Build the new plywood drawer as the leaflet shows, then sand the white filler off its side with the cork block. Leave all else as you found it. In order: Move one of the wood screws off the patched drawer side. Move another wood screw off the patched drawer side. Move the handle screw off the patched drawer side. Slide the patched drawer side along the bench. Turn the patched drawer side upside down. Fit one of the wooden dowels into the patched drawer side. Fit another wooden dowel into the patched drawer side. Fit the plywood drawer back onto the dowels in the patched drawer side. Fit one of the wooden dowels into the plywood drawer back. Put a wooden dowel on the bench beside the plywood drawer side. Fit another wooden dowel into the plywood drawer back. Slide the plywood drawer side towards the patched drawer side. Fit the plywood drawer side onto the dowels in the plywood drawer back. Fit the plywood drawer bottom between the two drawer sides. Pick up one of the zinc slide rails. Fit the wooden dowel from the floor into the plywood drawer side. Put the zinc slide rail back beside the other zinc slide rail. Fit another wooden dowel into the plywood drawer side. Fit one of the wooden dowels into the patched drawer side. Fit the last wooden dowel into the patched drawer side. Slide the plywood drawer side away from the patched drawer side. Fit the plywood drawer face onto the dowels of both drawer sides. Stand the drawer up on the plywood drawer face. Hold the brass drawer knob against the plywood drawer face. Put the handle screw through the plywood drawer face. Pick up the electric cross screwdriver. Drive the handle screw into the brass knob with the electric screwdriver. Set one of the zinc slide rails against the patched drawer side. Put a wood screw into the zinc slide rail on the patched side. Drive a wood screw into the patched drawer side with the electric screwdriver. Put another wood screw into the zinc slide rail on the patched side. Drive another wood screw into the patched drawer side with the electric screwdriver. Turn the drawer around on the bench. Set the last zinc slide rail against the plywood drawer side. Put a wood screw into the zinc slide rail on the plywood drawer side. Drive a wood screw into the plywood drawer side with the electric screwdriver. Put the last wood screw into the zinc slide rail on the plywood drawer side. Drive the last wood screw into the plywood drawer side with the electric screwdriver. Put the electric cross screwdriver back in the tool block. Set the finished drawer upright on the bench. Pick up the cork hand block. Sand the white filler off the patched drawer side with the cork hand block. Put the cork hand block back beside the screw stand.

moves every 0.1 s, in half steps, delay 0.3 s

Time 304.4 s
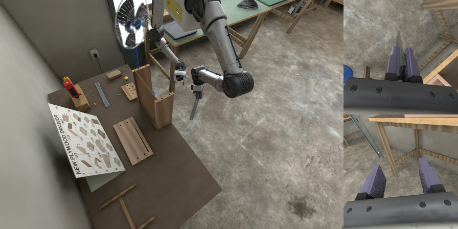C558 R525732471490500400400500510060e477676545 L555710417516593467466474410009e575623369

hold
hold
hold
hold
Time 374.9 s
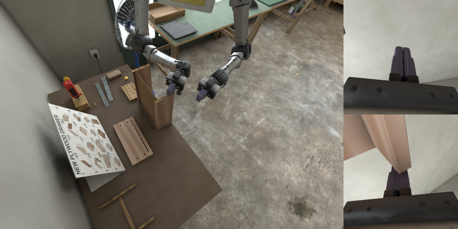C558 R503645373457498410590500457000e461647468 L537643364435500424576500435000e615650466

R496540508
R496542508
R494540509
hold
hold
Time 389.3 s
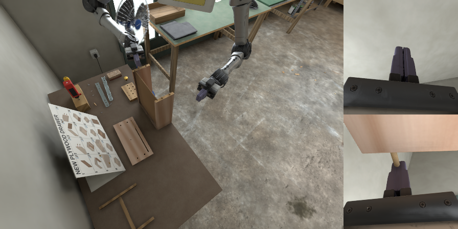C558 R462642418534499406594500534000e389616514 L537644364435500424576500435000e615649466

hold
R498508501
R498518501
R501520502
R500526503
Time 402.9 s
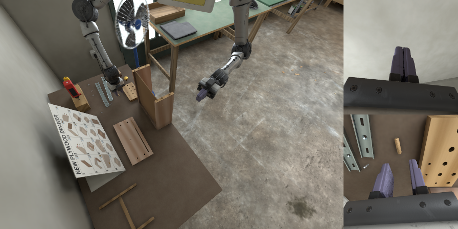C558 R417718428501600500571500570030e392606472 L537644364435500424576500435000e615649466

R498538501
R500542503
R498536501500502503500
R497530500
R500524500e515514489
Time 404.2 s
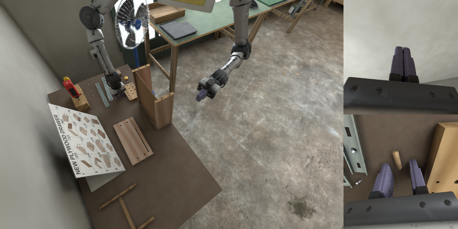C558 R417729429500600500572500569029e399614469 L537644364435500424576500435000e615649466

hold
hold
hold
R499488498
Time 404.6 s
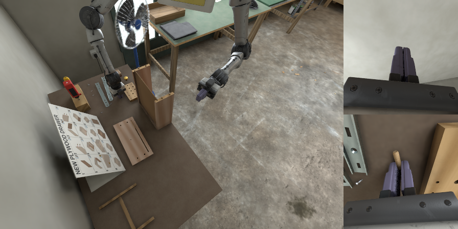C558 R417729429500600500572500569006e399614469 L537644364435500424576500435000e615649466

R500474500
R504450499493506500500
R513432498484512502500
R523418498472522503500
R534408495461530504500
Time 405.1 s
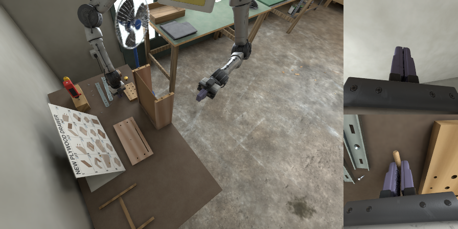C558 R417725429500600499572501569006e397612470 L537643364435500424576500435000e615649466

R539402496454536504500
R538398494451536504500
R537398493449536505500
R535396494450538507500e492504543
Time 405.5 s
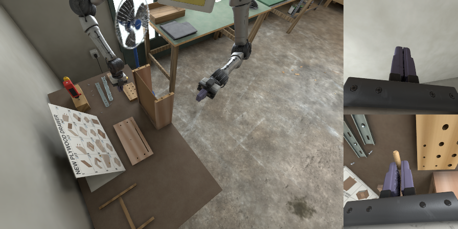C558 R423706428495597477583517553006e387605480 L537643364435500424576500435000e615649466

R536396496452538506500e499508528
R536394496451536504500e506516518
R536394498449536505500e513526508
R536394498450538507500
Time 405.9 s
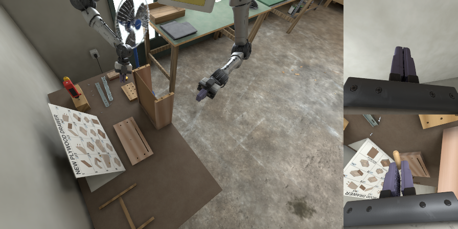C558 R431684427481583448592533520006e384604493 L537644364435500424576500435000e615649466

R539398499452538506500
R542402499452538506500
R550414503450538507500
R561430505450538507500e581590468
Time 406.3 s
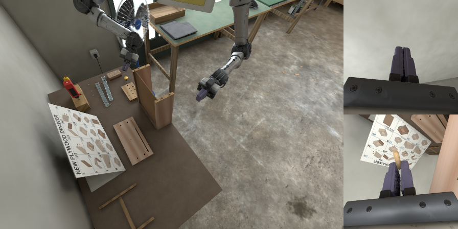C558 R438662427462560429591537482006e386609495 L537644364435500424576500435000e615649466

R576450506452536506500e613618492
R586466509452536506500e647636528
R595482515452538506500e670630546
R596492516455538506500e671598541
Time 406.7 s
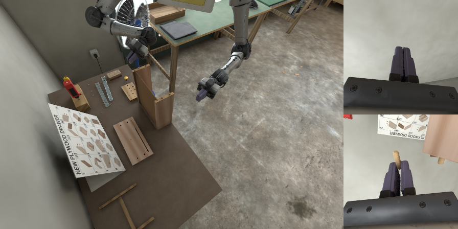C558 R450644427441532426580526447006e397624490 L537643364435500424576500435000e615649466

R573500508465530506500e635562528
R542504499474520505500e588534522
R505510489e544516522
R484512485e515508524
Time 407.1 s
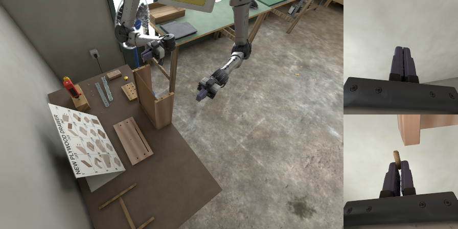C558 R469640430421506439562506421006e430649496 L538643364435500424576500435000e615649466

R483510487500500500500e503504518
hold
hold
hold
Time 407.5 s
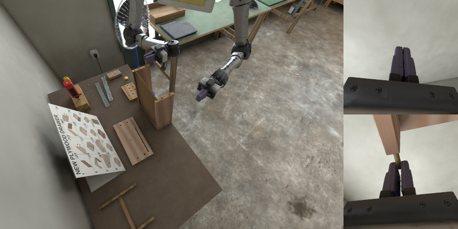C558 R469642427417500444556500417006e442654501 L537644364435500424576500435000e615649466

R500502500
R500504500498500501500e509502513
R500508500e515504521
R501510502e514506519
R501508502e513506518
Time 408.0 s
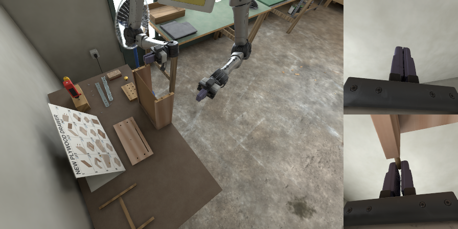C558 R469643427417500444556500417006e443654502 L537644364435500424576500435000e615649466

R502506499e515504517
R502508499e515502517
R501510502e513502518
Re507502512
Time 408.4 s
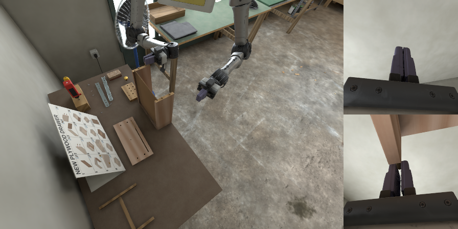C558 R469644427417499444556500417006e446655506 L537644364435500424576500435000e615649466

hold
hold
hold
R502504499502500499510
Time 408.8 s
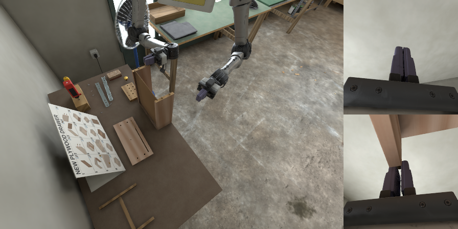C558 R469645427417498444556500417006e448655509 L537644364435500424576500435000e615649466

R500504500500500500509
R500504500
hold
hold
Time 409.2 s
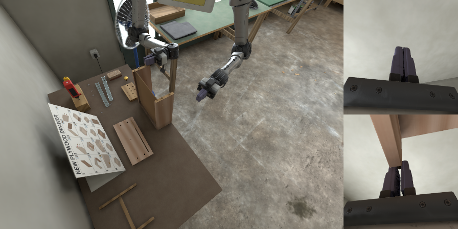C558 R469646427417499444556500417006e448655509 L537644364435500424576500435000e615649466

hold
R500496500502500499500
R500488500e509502508
R500482500502500499500e517504513
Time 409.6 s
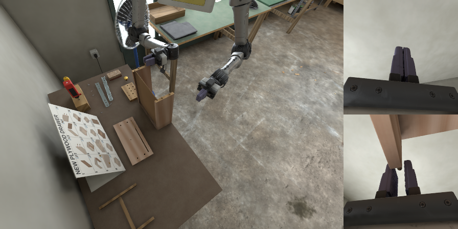C558 R469646427417498444556500417015e448655509 L537644364435500424576500435000e615649466

R500482500e518504514
R496484498502500499485e514502512
R491492494e511502512
R487498492e508502511
